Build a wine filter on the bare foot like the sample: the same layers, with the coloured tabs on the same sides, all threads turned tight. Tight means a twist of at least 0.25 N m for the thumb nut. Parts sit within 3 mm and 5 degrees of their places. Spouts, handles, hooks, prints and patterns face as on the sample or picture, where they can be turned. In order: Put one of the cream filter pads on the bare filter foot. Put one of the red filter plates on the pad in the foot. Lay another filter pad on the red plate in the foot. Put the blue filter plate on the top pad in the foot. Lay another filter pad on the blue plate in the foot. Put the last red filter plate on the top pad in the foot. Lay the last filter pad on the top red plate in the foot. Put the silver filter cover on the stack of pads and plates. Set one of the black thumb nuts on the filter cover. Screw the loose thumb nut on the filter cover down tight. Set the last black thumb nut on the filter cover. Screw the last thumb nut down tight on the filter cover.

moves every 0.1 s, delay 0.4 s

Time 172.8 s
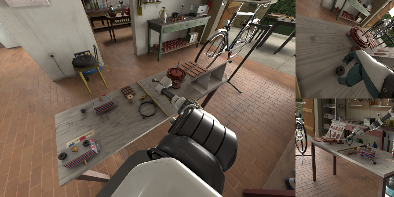C549 R538668426500600500536500593052t515513624i524580626m506581625r490540566l479539559e551604325 E450549

R500503498t500505500i500495500m500495500r500500501l500499500
R499503499t500504500i500495500m500495500r500500501
R499501499t499503500i500496500m500496500l500500501
Rt500503500i500495500m500495500
R500499498t500503500i500495500m500495500
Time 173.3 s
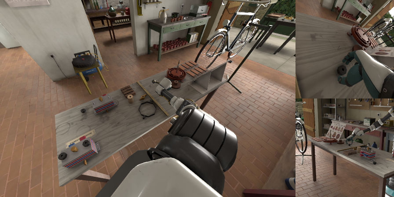C549 R538671426500600500536500593047t515517624i524578625m506579625r490540566l479539559e549605325 E450549

R500500498t500503500i500495500m500495500
Rt500503500i500495500m500495500
R499499499t500499500i500495500m501500500
Rt500503500i500499500m500499500r500500499l500500499
Rt501511498i499497499m500496499r500500497l500500498
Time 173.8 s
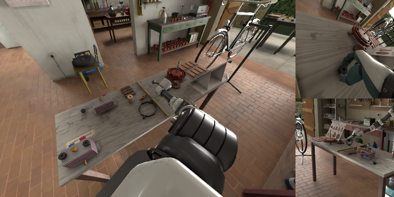C549 R538673426500600500536500593033t515522624i524570625m506571625r490540567l479539560e547606325 E450549

Rt502516496i499495498m499493497l501500497
Rt501511498i499496499m500495498r500500497
R500497499t501512498i499494499m500494498r500500497l501501497
R500495499t500511498r500500497
R500490498502498500500r500500497l500500498
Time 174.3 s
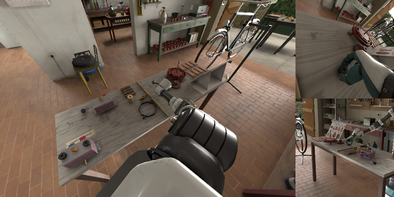C549 R538673426500600500536500593030t515523624i524567626m507568625r490540566l479539559e547606325 E450549

R498483498504496499500r500500497l500500498
R494479495509491498500
R489477492513486496500r500501497l500501498
R482479487516481495500
R476479486517478493500l500501498
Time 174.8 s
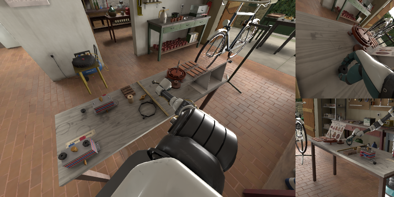C549 R538672426500600501535499594028t515524624i523567626m506568625r490540561l479540555e548605325 E450549

R472481484516477492500t500513497i500493498m500493498r499501499
R469482483515477491500t500515496i499492498m500492498l500501499
R467482481514477491500t501517496i499491498r500502499
R465482480513477490500m499491497
R464481479511476489500
